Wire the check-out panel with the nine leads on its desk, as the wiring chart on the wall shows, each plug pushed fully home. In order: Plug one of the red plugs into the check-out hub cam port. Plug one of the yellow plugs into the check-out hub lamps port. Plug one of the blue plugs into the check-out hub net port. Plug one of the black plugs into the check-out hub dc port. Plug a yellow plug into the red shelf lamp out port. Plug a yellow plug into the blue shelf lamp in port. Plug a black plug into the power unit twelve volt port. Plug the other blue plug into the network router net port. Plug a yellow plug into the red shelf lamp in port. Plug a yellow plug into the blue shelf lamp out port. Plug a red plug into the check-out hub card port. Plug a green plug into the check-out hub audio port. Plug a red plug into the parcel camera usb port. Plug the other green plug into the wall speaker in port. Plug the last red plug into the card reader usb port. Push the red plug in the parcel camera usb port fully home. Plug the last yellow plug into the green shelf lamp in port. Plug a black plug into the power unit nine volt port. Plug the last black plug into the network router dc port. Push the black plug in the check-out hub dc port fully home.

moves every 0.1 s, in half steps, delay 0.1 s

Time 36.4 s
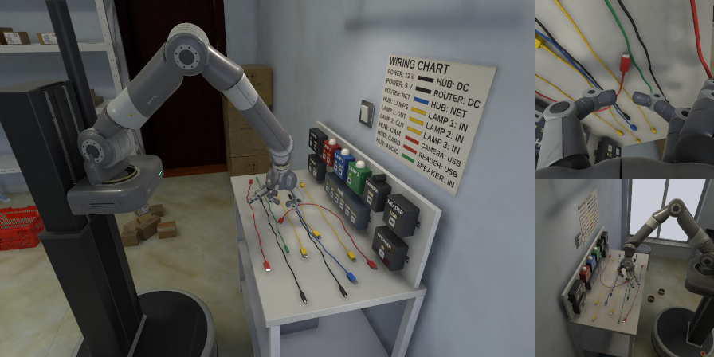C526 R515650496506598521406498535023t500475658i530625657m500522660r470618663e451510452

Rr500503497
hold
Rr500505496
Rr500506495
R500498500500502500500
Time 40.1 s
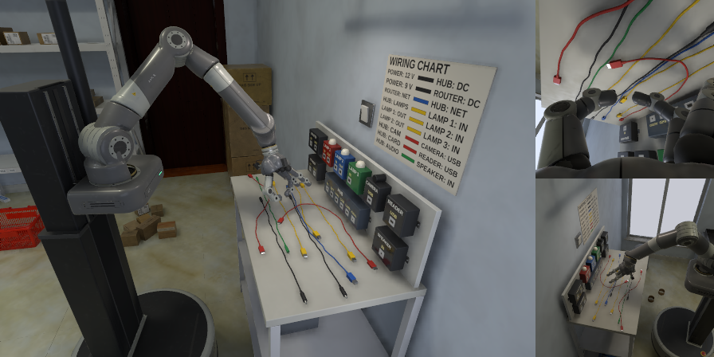C526 R515642495527592472572501570023t500476658i530625657m500522660r470624657e423513522

R502500500498536496500
R500500500498536496500
R500502500498536498500
R502500498498536498500
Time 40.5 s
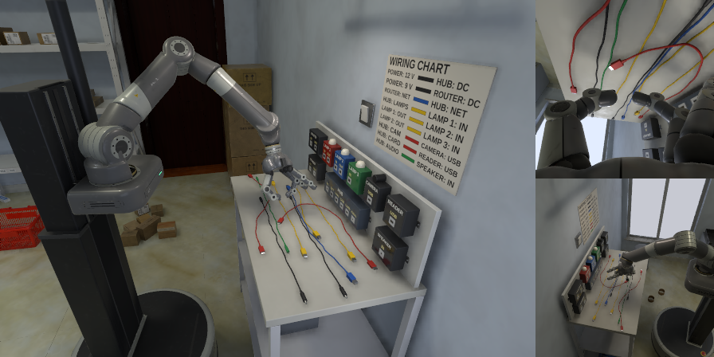C526 R515642495520591464588499547023t500476658i530625657m500522660r470624657e423520529

R504500498498536496500
R502500500498536496500
R500500500498536496500
R502500498498536498500
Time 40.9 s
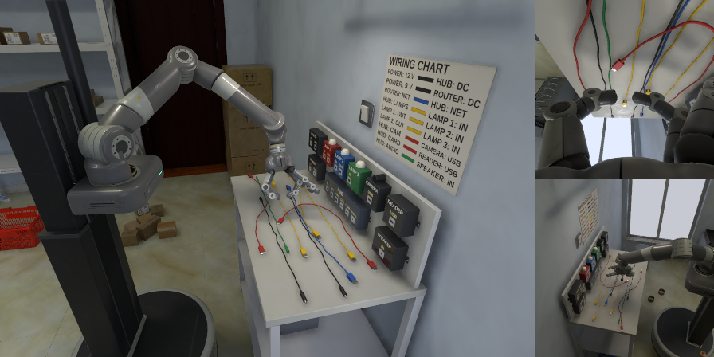C526 R515642495511590458598497520023t500476658i530625657m500522660r470624657e424528533

R502500498498536500500
R502500498498536500500
R500502498498536500500e523538505
R500502500496536500500
